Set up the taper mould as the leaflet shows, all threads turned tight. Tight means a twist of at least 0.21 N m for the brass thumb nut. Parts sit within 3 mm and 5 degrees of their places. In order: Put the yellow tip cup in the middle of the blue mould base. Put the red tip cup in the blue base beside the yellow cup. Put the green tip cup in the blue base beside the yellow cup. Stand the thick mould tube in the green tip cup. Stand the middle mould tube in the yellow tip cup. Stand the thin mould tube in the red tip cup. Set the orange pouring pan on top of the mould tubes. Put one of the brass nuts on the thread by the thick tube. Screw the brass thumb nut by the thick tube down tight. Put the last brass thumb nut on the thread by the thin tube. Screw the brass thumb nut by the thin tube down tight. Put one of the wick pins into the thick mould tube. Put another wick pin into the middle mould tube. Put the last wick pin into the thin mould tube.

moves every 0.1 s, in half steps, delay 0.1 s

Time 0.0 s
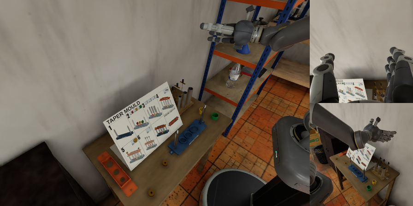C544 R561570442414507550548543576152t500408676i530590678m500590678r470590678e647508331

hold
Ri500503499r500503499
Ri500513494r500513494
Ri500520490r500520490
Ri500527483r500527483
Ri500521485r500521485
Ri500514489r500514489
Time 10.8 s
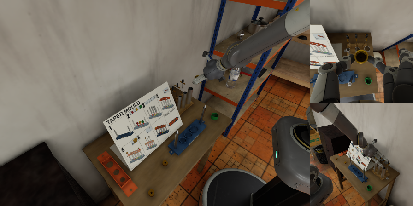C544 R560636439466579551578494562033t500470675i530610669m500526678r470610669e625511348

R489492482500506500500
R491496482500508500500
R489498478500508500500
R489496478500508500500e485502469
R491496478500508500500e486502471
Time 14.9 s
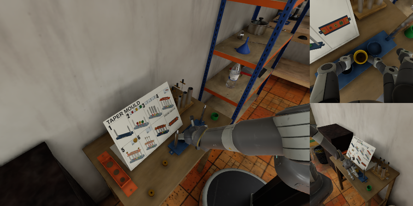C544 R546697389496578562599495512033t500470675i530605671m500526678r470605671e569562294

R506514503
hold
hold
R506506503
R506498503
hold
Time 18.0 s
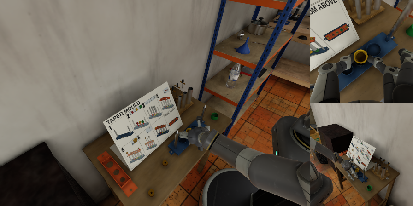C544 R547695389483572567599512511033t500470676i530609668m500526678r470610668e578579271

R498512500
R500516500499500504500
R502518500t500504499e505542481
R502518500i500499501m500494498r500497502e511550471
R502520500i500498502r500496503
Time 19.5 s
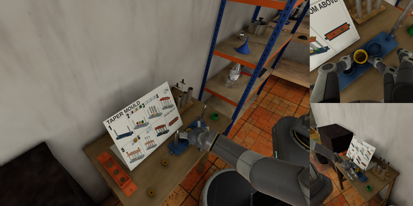C544 R547695389484572567599512511033t500470676i530606671m500526678r470608669e578579272

Rt500503499i500501499m500496499r500500501
Ri500502499r500501500
Rm500495499
R498502502496500499500t500504499m500494498
R498502502490500498500i500499501r500499500
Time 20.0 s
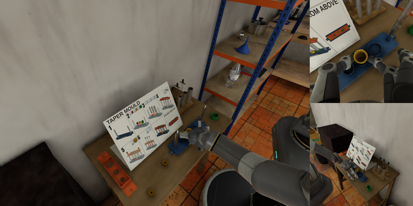C544 R547695389483572567598513512033t500470676i530608670m500526678r470608670e579580270

R497502504486500498500i500498501r500498501
R497502504486500498500
R498502502490500498500
R498504500t500503499i500501499m500496499r500501500
R500508500i500502499m500495499r500502499
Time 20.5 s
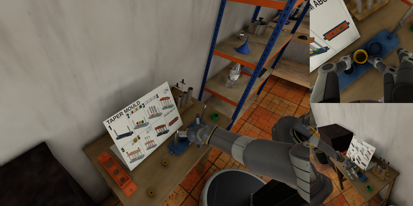C544 R546696389484579560599512510033t500470676i530606670m500526678r470607670e573571280

R500510500m500494499r500501499
R500514500t500504499
R500516500i500499501r500498501
R500516500i500498501
R498518498
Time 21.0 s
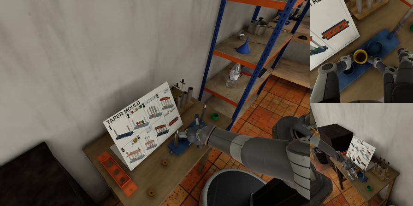C544 R547696389486579560599509510032t500470676i530607670m500525677r470608669e572570282

hold
hold
R498508500
R498500500
R498492500
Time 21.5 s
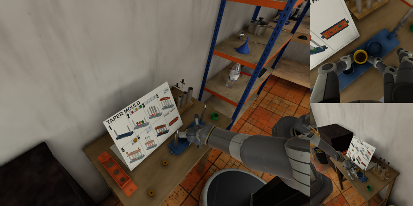C544 R547696389486579560599509510033t500470676i530606671m500526678r470608670e572570282

R498488500
R500490500t500503500
Ri500502499m500495499r500501499
Ri500503498r500502499
Ri500503498r500503498
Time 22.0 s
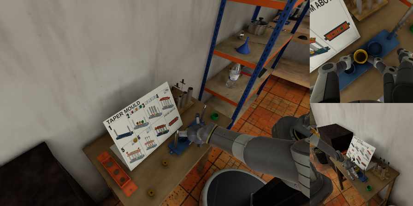C544 R546695389485579560599512510033t500470676i530607670m500526678r470607670e574570281

R500500498
R506492491501500496500
R513486480499500492500
R525486461500500490500
R533492445501500492500
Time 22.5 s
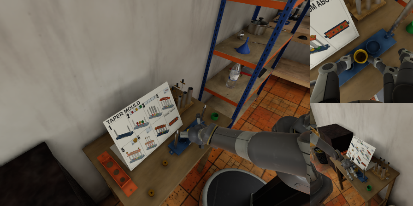C544 R549692385488580559599507510033t500470676i530609669m500526678r470609668e577561283

R537504437501500496500
R534516439
R528526454
R519532471500500498500
R511530484
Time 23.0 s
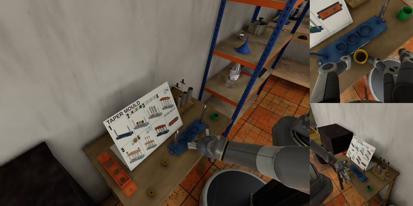C544 R557696371489579560599505511033t500470676i530609669m500526678r470609668e584561275

R503524494
R502516500
R500508500
R500504500
hold
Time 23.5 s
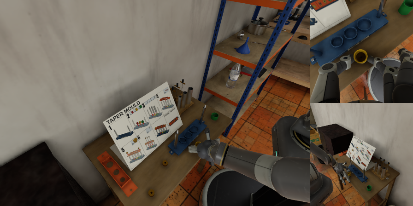C544 R558700370490579560599504511033t500470676i530609669m500526678r470609668e583567272

hold
Rt500502499i500501499m500497499r500501500
Rt500501500i500501500m500499500
Rt500499500i500500501m500501500r500499500
Rt500498500i500499501m500502500
Rt500497500m500504500
Rt500496500i500499500m500505501
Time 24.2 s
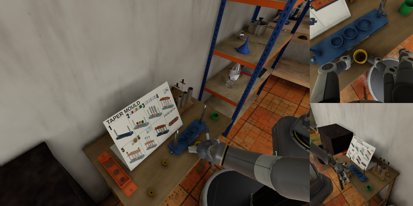C544 R558701370490579560599504511035t500468676i530609669m500526677r470608669e583567272

Rt500497500m500506501r500501500
Rm500506501
Rm500507501
Rm500507502
R502500500m500508502
hold
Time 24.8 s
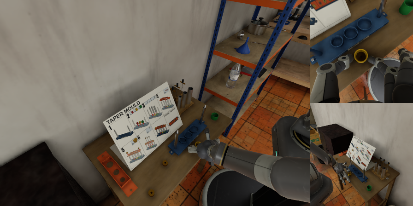C544 R558701370490579560599504511041t500464676i530609669m500529677r470610668e583567272

R502500500498502498500m500508502
R500498502499504492500
R497494506500506488500m500505501
R497490508500508486500i500504497m500501500r500503498
R497488506500508486500i500510493m500497499r500509494
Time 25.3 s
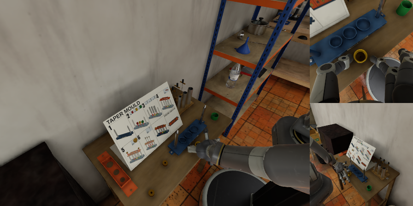C544 R558700370497580560600498507049t500464676i530609669m500537679r470610668e577557286

R495492503t500501499i500512492m500496499r500511492
Ri500510492r500510492
Ri500506495
Ri500504497r500504496
Rt500504500i500503498m500496500
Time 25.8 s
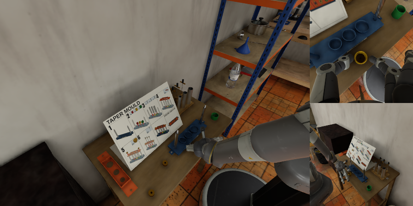C544 R558698371503580560600493505044t500465676i530623659m500533678r470623659e575554292

Rm500495500
R500502500t500504500m500495500r500501499
Rt500504500m500495500
R500498500t500504500m500495500
R500486500t500501500m500498499
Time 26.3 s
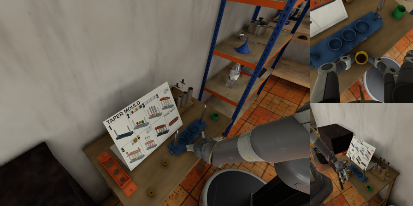C544 R558699371503580560600493505035t500470676i530624658m500528678r470624657e575554292

R500474502t500503499i500498501m500494498r500496503
R495464515500498500500i500495504r500494505
R491458533500496498500t500504499i500494505m500493498r500493505
R479460553500494498500i500497502r500494505
R465468567500494500500i500499501r500494504
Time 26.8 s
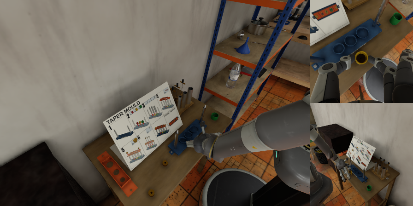C544 R556690376502580560599492507034t500470676i530615665m500527678r470618662e578545300

R455484566500496500500r500495504
R454502555502496500500r500494504
R470522534e469536501
R488534510r500495504e473542481
R496524499e485530481
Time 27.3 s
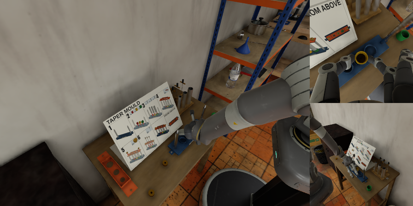C544 R546690390500579561599492510033t500470676i530614666m500527678r470610668e571549307

Ri500499500r500496503e496512489
hold
hold
R502502498i500495503m500494499
R502504498500500502500i500493504
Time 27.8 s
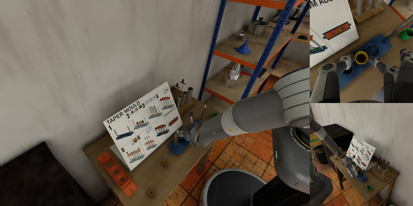C544 R546692389500579561599492510033t500470676i530613666m500527678r470606671e570551306

R502504500
R502504500
R500508500
R500510500
R500510498
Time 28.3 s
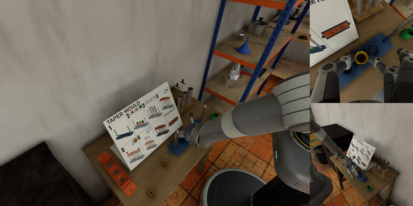C544 R546694389499579561599493510033t500470676i530606670m500527678r470606671e569553304

R500510500
R500510502
hold
R502504502
hold
